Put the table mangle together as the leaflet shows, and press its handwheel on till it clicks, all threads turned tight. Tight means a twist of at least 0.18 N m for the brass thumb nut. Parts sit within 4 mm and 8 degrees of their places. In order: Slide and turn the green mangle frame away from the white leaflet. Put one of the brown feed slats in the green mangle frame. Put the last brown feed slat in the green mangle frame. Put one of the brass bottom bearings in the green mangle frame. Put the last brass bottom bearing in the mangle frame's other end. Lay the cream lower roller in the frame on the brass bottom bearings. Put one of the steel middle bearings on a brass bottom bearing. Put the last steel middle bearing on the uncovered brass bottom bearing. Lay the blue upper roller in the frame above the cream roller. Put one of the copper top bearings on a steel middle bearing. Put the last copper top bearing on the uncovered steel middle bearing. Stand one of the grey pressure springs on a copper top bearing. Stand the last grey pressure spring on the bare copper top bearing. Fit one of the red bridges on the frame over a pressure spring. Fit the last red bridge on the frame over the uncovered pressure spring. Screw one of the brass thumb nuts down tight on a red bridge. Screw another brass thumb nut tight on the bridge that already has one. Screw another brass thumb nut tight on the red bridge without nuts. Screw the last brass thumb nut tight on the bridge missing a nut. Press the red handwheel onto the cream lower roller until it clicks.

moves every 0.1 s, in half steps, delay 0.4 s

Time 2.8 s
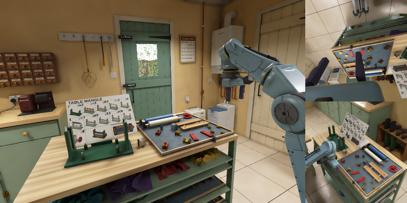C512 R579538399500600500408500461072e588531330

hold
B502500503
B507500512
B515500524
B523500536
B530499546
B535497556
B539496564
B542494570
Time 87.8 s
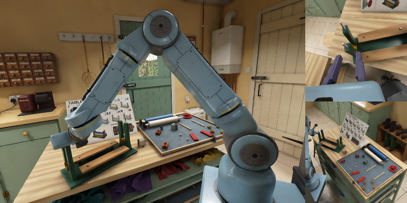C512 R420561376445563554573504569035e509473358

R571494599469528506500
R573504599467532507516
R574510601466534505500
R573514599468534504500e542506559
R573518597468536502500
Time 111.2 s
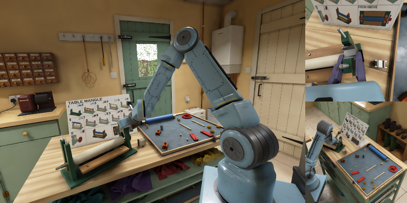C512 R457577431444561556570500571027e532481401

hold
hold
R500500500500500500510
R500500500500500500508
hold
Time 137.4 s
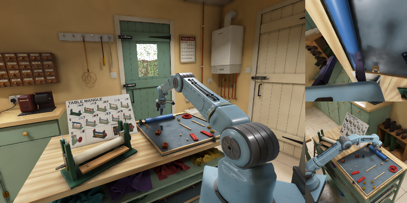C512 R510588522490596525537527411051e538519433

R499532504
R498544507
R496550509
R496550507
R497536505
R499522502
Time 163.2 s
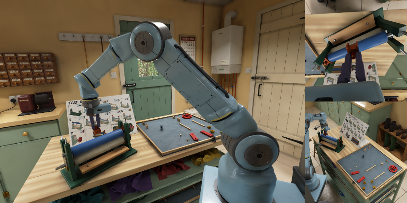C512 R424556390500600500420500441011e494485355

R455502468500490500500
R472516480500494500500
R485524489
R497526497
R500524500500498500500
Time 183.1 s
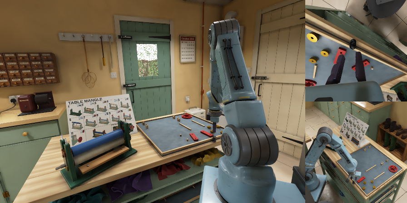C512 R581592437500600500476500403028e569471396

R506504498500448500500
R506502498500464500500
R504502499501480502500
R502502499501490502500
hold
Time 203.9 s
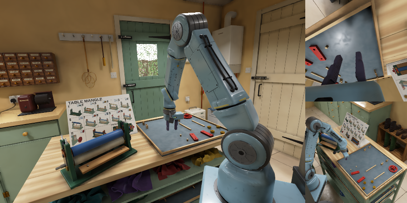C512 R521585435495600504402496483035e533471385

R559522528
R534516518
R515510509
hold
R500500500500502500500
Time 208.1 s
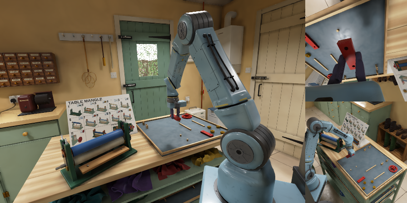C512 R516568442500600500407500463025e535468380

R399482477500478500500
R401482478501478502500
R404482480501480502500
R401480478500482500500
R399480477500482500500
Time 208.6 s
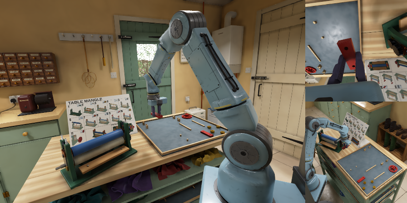C512 R491563436501600500416501446025e526469376

R401482478500484500500
R413488481500488500500
R423492483501490502500
R445498487
R467502492
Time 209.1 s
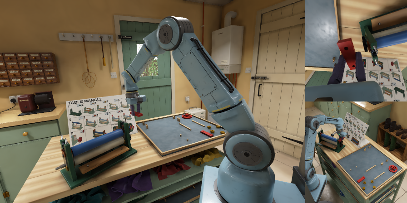C512 R462557429500600500428501431025e515474375

R485502498500500500500
hold
hold
hold
hold
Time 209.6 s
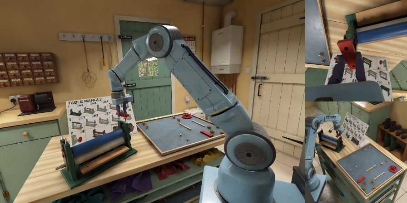C512 R451557427500600500430500429025e508479376

R502500499
R502502499
R501506502498500499500
R501508502
R500510500
R501508498
R500510500
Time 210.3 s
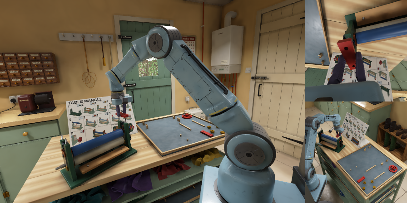C512 R451558427500600500430500429025e508479376

R501510502
R500510500
R502508499
R502508499
R500510500
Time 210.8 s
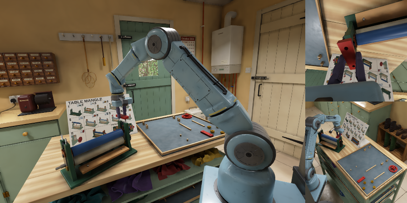C512 R451561427500600499430500429025e507480377

R500510500
R500510500
R500508500
R500508500
R500508500
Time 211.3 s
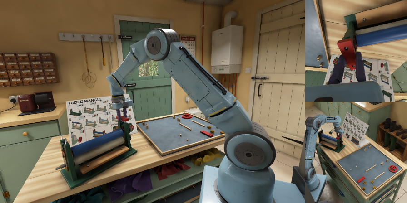C512 R451564427500600499430500429025e507481377

R500506500
R500504500e494502493
hold
hold
R499502498500500500510
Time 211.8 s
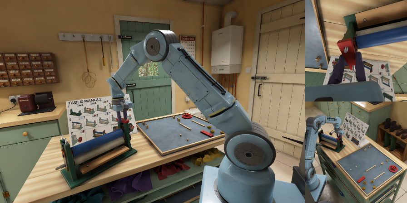C512 R451566427500600499430500429025e506482378

R499502498500500500509
hold
hold
hold
hold
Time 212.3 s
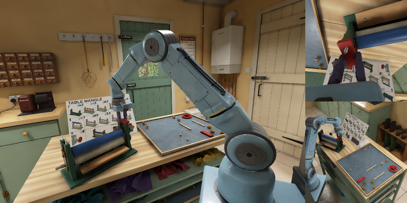C512 R451566427500600500430500429032e505482376

R500490500
R499476498
R506462500
R516456504
R529466507500502500500
R542480510
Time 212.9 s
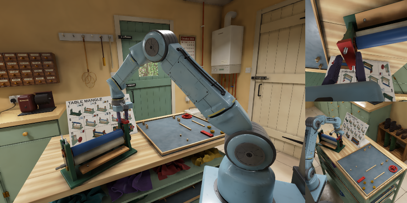C512 R451565427500600499430500429035e506481376

R564498516499504498500
R584510522499506498500
R597520524500506500500
R599526522500508500500
R599530522500508500500
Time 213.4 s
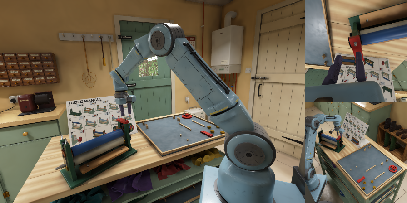C512 R461557429500600500429500430035e513476375

R597530524500508500500
R597530524500508500500
R597530522500510500500
R597530522500510500500
R597530522500510500500
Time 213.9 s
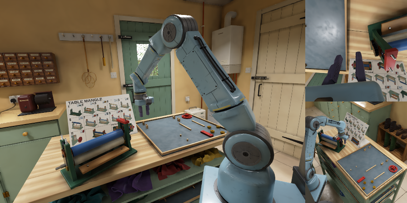C512 R488564436500600500424500435035e524470377

R595530523500508500500
R597530522501508498500
R597530522501510498500
R597530522500510500500
R597530524500510500500
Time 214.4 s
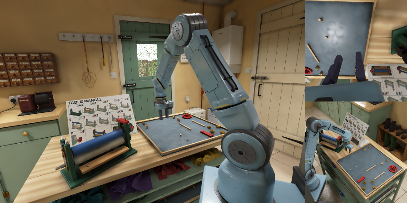C512 R512572441500600499419499442035e533469383

R599530524500508500500
R595530523500508500500
R595530523500508500500
R597530524500508500500
R595530523502506499500
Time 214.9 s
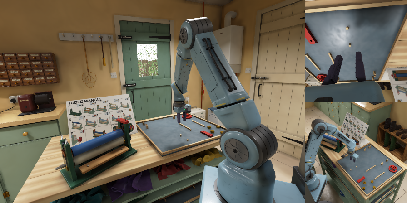C512 R542581449500600500414500449035e542472392

R586532519502506499500
R572530516
R551524512
R529516507
R511510503
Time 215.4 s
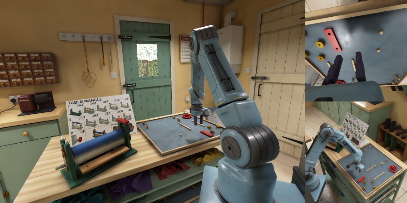C512 R565589454500600500411500455035e554477404

hold
hold
hold
hold
R500510500
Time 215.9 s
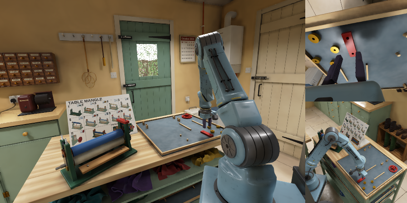C512 R575594457500600500410500456035e558480408

R501524502
R503542503
R503552503
R502546499
R500532500
R502514499
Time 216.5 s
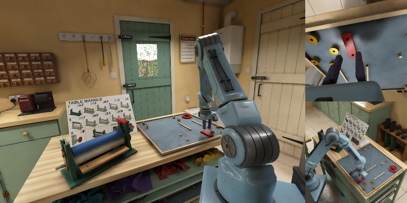C512 R575599457500600500410500456035e559483411

R503504503
R502500501
hold
R500500500500500500466
hold
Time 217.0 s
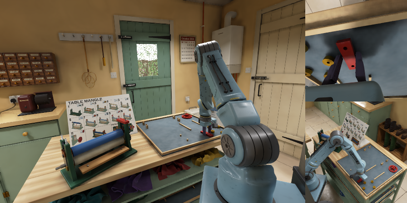C512 R575606457500600500410500456035e560487416

hold
hold
hold
hold
R500490500
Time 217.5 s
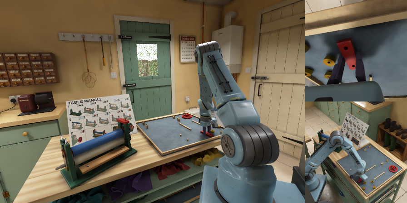C512 R576606457500600500410500456026e560487416

R495480497
R481474490
R460472481
R437470471500498500500
R418470461500496500500
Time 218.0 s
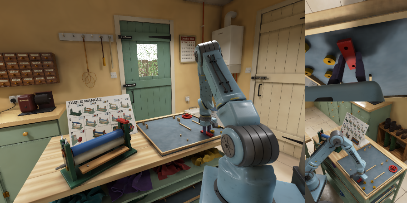C512 R575604457500600500410500456025e560486414

R408472458500496500500
R406474458500496500500
R406474458498494501500
R406474456498494501500
R404474455500494500500
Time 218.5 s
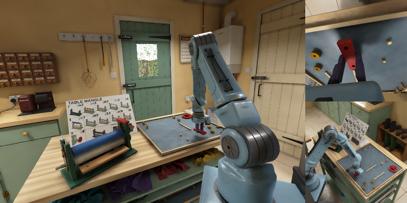C512 R557597449500600500411500454025e549478404

R404474457500494500500
R406474458500494500500
R406476456500494500500e455488448
R404474455500494500500
R406474456500494500500
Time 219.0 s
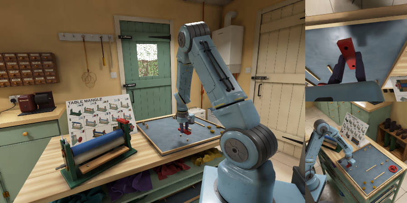C512 R528589435500600500414500449025e535472390

R406474456498494501500
R406474458500494500500
R404474457500492500500
R402474455500492500500
R404474457500494500500
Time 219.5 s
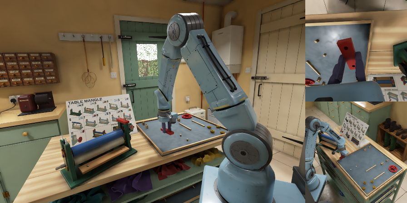C512 R505583424500600500417500444025e525470376

R406474458501494502500
R404474457501492502500
R404474457500492500500
R404476457498494501500
R404474457498494501500
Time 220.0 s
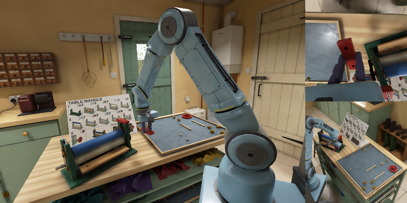C512 R479576412500600500420500439025e517470366

R406474456500494500500
R406474456500494500500
R404474457501494502500
R406476458501494502500
R406476456500494500500
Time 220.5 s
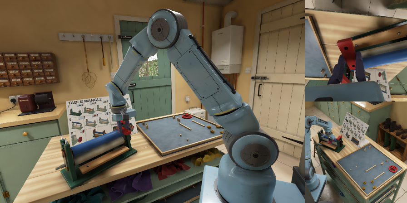C512 R450568399500600500425500434025e508474360

R404474455500494500500
R404474457
R408476458500496500500
R413482461
R420488463501496502500
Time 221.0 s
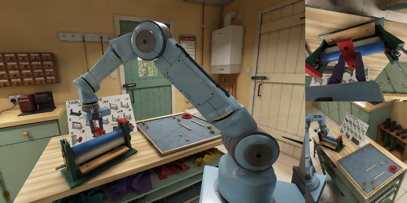C512 R423561386500600500429500430025e495483355

R444494475
R467498486
R486498493
hold
hold
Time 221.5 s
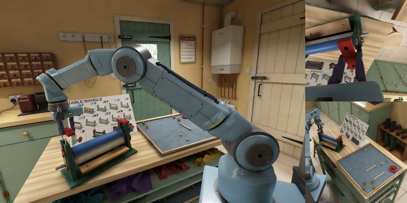C512 R404557377500600500430500428025e482498353

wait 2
R500502500
R498506501498500501500
R498508501
R500508500
R502510499
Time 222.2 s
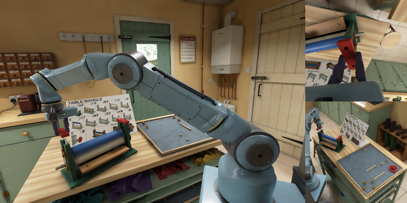C512 R402557377500600500430500428025e480500353

R500510500
R500510500
R499512498
R499512498
R499510498
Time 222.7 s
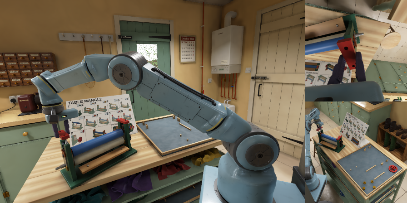C512 R402560377499600499430499428025e480500354

R499510498
R500510500
R498512501
R498510501
R499510498
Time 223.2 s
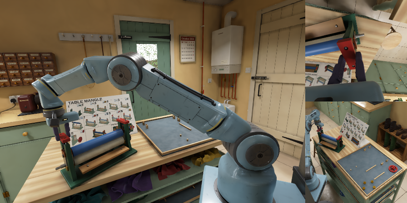C512 R402563377499600499430499428025e480501354

R499508498
R499504498
hold
hold
R499502498500500500510
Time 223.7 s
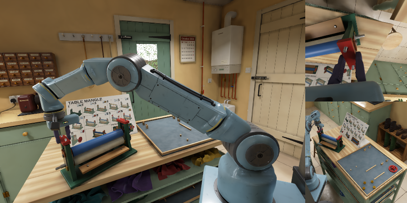C512 R402566377499600499430499428025e479502354

R499502498500500500509
hold
hold
hold
hold
R498488501
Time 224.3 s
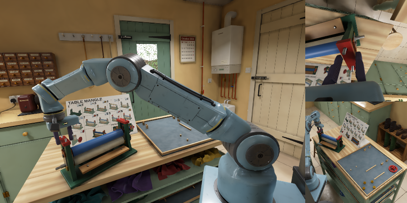C512 R402567376500600500430499428035e479502353

R500474500
R509464504
R519458510
R528462513
R537476515
R554488525500498500500
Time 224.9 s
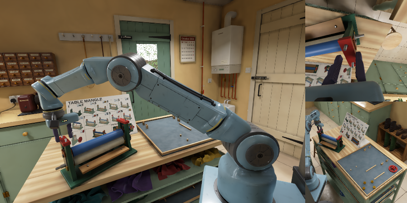C512 R403562377500600500430499428035e480500354

R573496533498496501500
R589506539498496501500
R595514541499496498500e557448504
R598518543501494498500
R595518541502494499500
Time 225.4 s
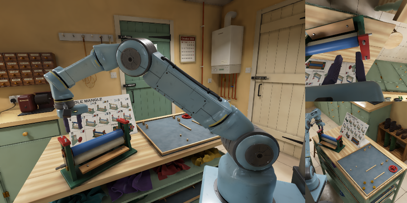C512 R418556384499600499432498427035e490488355

R598520545500494500500
R598520545500494500500
R598520543499494498500
R595518541499494498500
R596520543500494500500
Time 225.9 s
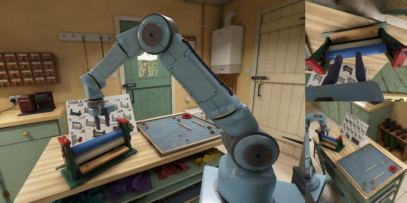C512 R442561394499600499435499424035e506475358

R598520545502494499500
R598520543502492499500
R596520543500492500500
R596518543500494500500
R598520545499494498500
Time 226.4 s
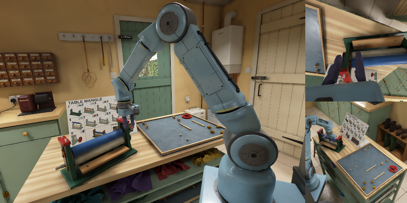C512 R469567406499600499440499420035e519469363

R596520543499492498500
R594520542500492500500
R598520543502494499500
R598518543502494499500
R596520543500492500500
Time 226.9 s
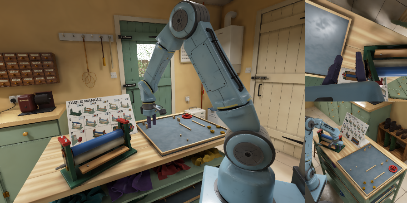C512 R495572418500600499446499416035e529466370

R598520543500492500500
R598520543500494500500
R594520542500494500500
R596520543499494498500
R596520543502494499500
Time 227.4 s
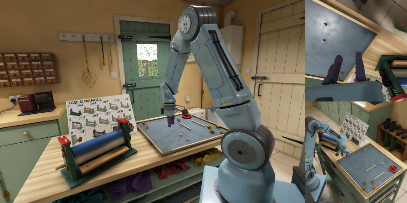C512 R523578431500600500452499412035e538466379

R598520543502494499500
R598520545500494500500
R594520544500494500500
R596520543
R598520543502496499500
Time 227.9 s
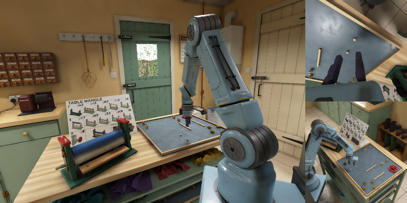C512 R552584444500600500457500410035e548470391

R595520541500496500500e543528545
R589524539500496500500e540532543
R573524535e541530537
R554520523
R533514514
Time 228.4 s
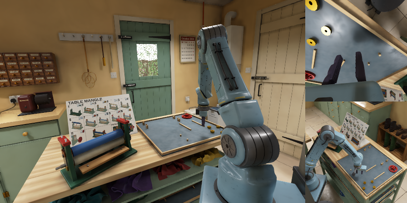C512 R576589454500600500461499408035e561476404

R512508505
hold
R500498500
hold
R500500500
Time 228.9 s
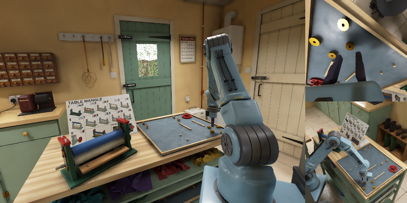C512 R588594460500600500462500408035e568482410

hold
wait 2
R500510500
R501522502
R501540502
R501550502
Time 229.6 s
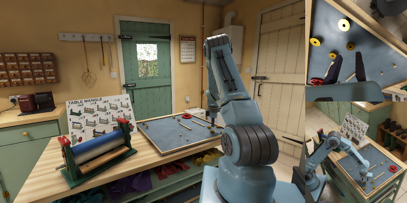C512 R588594460500600500462500408035e568482410

R500546500
R500530500
R501512502
R503504505
hold
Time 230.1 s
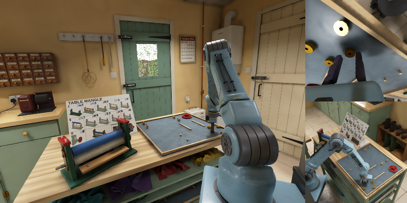C512 R588605460500600500462500408035e570487416

hold
R500498500500502500466
hold
hold
hold
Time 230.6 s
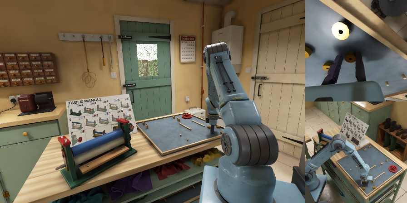C512 R589606461500600500462500408035e571489417

hold
hold
hold
hold
R498490501
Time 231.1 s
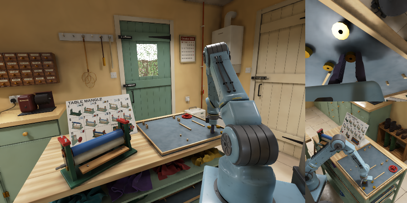C512 R589605461500600500461500408024e570489417

R496480499
R480472493
R460470488499498498500
R437468481499496498500
R417466476500494500500
R408464472500492500500
R406466471500492500500
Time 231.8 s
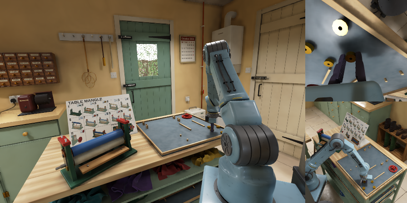C512 R584600460500600500461500408024e567485413

R406468471500492500500
R406468471498492501500
R406466473498490501500
R404466471501490502500
R406466473501490502500
